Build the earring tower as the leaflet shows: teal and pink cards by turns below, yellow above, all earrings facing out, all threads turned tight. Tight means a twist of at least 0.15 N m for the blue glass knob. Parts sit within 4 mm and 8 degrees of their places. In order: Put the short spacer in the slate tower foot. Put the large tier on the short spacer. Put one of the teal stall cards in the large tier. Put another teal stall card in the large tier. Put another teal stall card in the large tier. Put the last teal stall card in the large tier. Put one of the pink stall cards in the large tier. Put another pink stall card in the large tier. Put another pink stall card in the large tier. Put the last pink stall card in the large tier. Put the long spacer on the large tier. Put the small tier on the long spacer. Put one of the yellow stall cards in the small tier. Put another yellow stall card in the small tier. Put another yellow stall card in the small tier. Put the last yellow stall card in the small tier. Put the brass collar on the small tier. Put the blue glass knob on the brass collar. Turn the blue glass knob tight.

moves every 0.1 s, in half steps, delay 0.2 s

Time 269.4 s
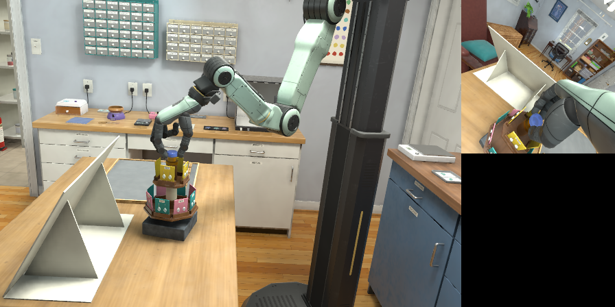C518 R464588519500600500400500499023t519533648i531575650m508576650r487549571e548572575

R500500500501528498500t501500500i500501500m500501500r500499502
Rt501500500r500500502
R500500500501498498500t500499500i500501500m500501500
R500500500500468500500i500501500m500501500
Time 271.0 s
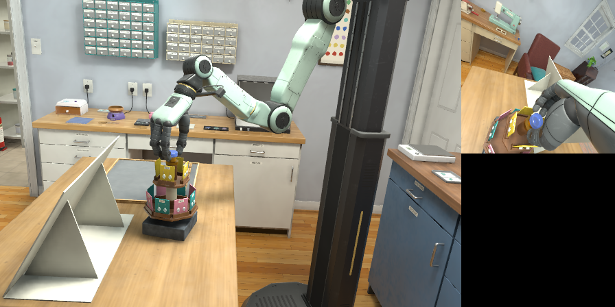C518 R464588519499600501449501414038t519528649i531584650m508585650r487548579e541572583

R499498502499414497500t500505500i500495500m500495500
R499498502499434497500i500495500m500495500
R499498502499468497500t500504500i500495500m500495500
R500498500498512499500t500499500i500495500m500495500
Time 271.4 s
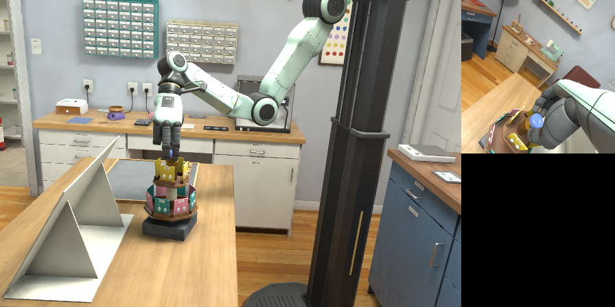C518 R464588519499600501511501401031t519531649i531581650m508581650r487548580e527565581

R501498498500558500500i500499500m500495500
R502500501500582500500t500505499i499498499m500499499
R502500501499584502500t501510498i499497499m500498498r500501497
R502500501500582500500t501513497i499495498m500496497r500500496
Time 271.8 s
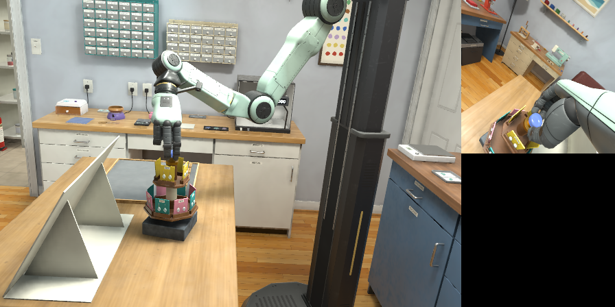C518 R463588519500600500504500400026t519531649i531577650m508576650r487548580e528565581

R500500500500578500500t502511498m499494498
R500500500501576503500i499494499r500500497
R500500500501576503500r500500497
R500500500502574501500m500495498r500500497
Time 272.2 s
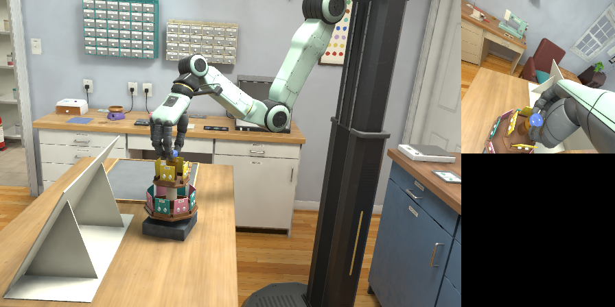C518 R464588519501600500444500417023t519534648i531576649m508576649r487548576e542572583

R498500499502574501500i499494498r500501497
R499502497502576501500r500501497
R501500498502578501500
R500500500502580501500t501511497r500501497
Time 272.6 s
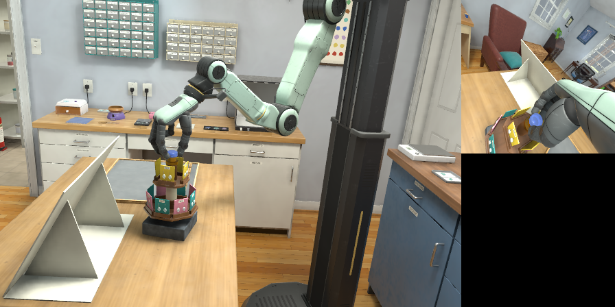C518 R463588519500600500408500462023t519533649i531576650m508576649r487549572e548574580

R498500499502580501500
R499500497502568501500t501506498i500497499m500498499r500500499
R500500500503542499500t501501500i500500501m500499500r500499502
R500500500503518499500t501500500i500501500m500501500
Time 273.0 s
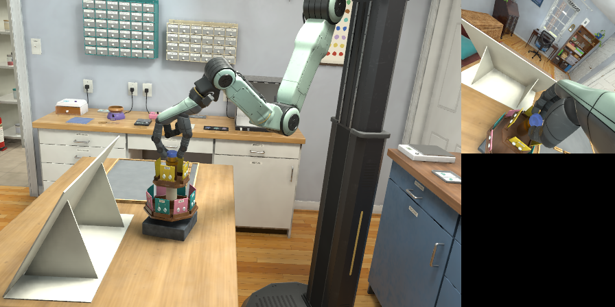C518 R463588519500600499402500522023t519533648i531576650m508576649r487550569e547571572

Rt501499500i500501500
R500500500i500502500m500501500
Rt501499500i500502500m500501500
Rt501496500i500505500m500504500
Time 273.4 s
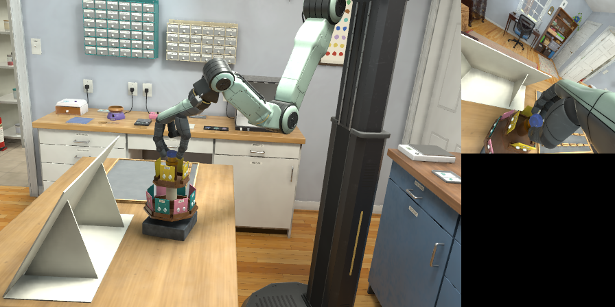C518 R464588519499600500409499540026t518532649i531577650m508577650r487549570e545569567

Rt500495500i500506500m500506500r500499504
Rt500497500r500499506
Rm500503500r500500507
Rt500501500r500500505
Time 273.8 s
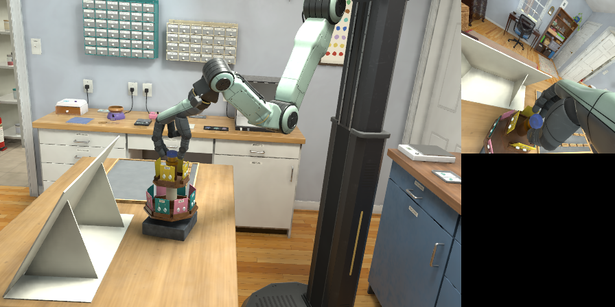C518 R463588519499600501408499540036t519527649i531583650m508582650r487548573e545569567

hold
hold
Rr500500501
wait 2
R500500500498466499500
R500500500498430499500
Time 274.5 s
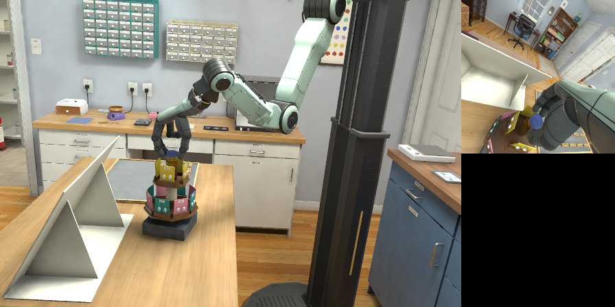C518 R463588519499600501408499540037t519528648i531584650m508584650r487548580e545569567

R501500503500420500500
R501500503500420500500
R500500500497422501500
R498500499497422501500
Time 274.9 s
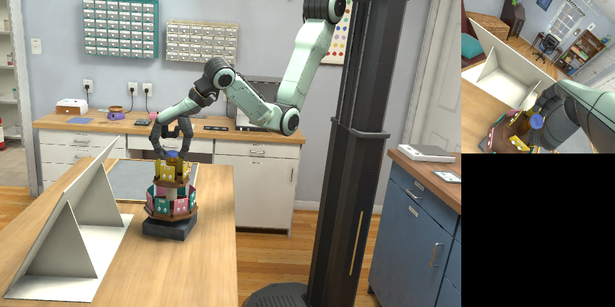C518 R464588519500600501400500500037t519528649i531584650m508584650r487548580e548572575

R498498499498424499500
R500498500498424499500
R499500502497422501500
R499500502498422499500
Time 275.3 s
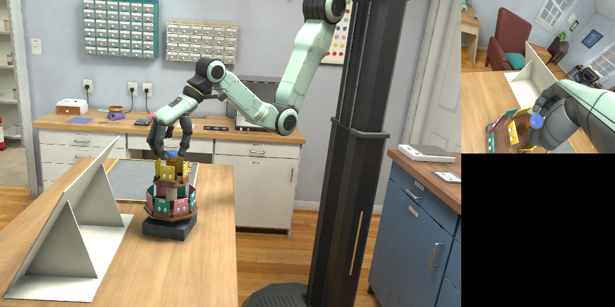C518 R464588519500600501418501443037t519528649i531584650m508584650r487548580e547574582

R499498502498422499500
R498498499498420499500t500501500i500498500m500499500
R498500499498416499500t500504500i500495500m500496500
R500498500499414497500t500505500i500494500m500495500
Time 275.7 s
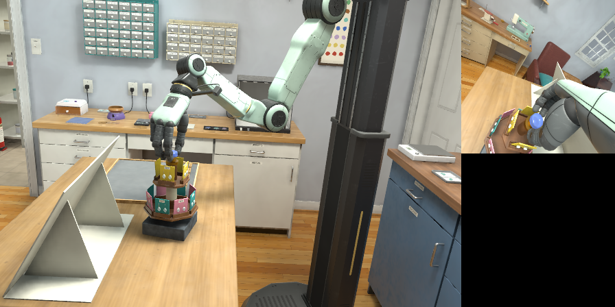C518 R464588519499600501464500407037t519528649i531584650m508584650r487548580e538570583

R499496502499436497500i500494500m500495500
R499498502498472499500t500504500i500494500m500495500
R500500500500518500500t500499500i500494500m500495500
R500498500500562500500i499499499m500495500
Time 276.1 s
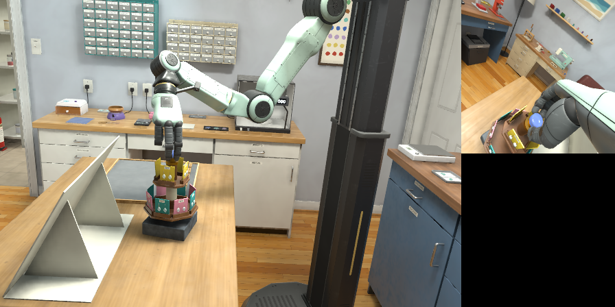C518 R463588519499600500522500402027t519532649i531578650m508579650r487548580e525563580

R502500501500582500500t500503500i499497499m500500499
R502500501500584500500t501509499i499496499m500499499r500500498
R499500502500582500500t501512497i499493498m500496497r500500496
R500500500499578502500t502512497i499493498m500494498
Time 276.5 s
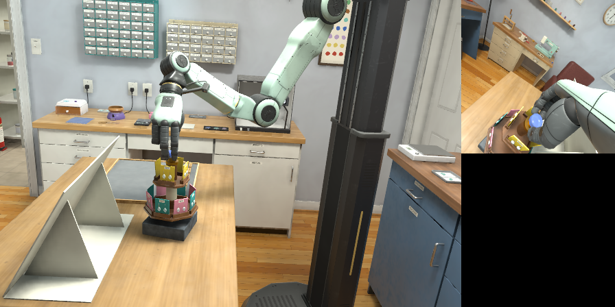C518 R464588519500600500486500401026t519531649i531576650m508576650r487548580e533568582

R500500500501576503500i499491498m500493498r500500496
R500500500502574501500r500500497
R500500500502574501500r500500497
R500500500502574501500r500501497
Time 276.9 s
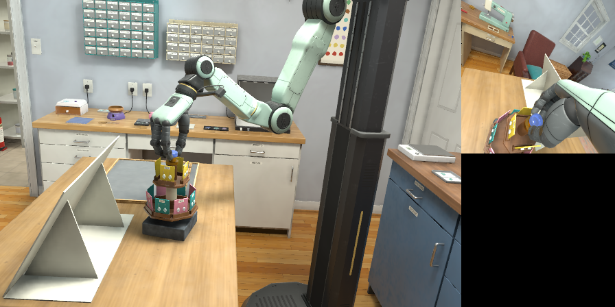C518 R464588519500600500431500428023t519534649i531575650m508576650r487548575e544573583

R500500500502576501500
R500500500502578501500t502512497i498493498r500501497
R501500498502578501500
R501500498503580499500r500501497
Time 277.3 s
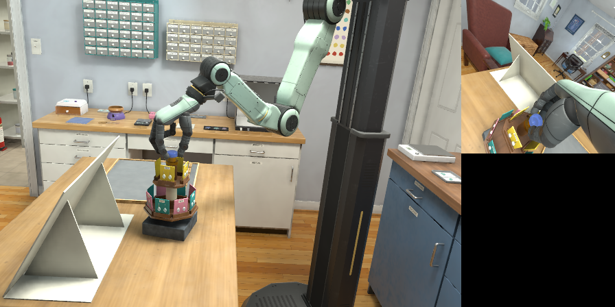C518 R463588519500600499403500478023t519533649i532574650m508575650r487549571e548573579

R501500498501566498500t501506499i499496499m500497499r500500499
R501500498500538500500t500499500i501500500m500499500r500500502
R501500498503514499500i500501500m500501500
R501500498503504499500i500501500
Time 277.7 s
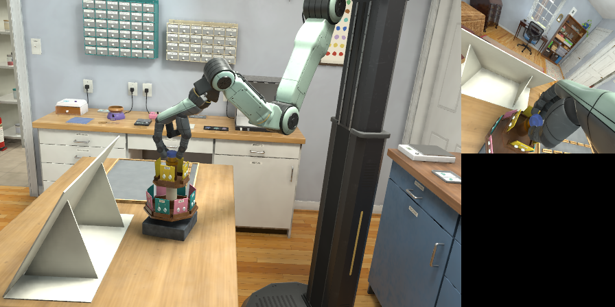C518 R463588519499600499406500534023t519533649i531574650m508575650r487550568e546569569

Rt501500500i500501500m500501500
Rt501499500i500501500m500501500
Rt501495500i500505500m500505500
Rt500494500i499510499m500508499r500499504
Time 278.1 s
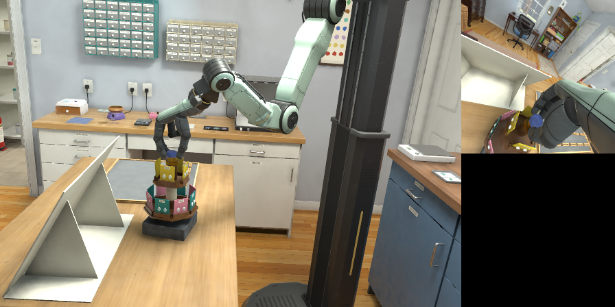C518 R463588519499600500409499541026t519531649i532576651m508577650r487550571e545569567

Rt500496500i499507499r500499506
Rt500500499m500503500r500499506
Rt500502500r500500504
Rr500500503
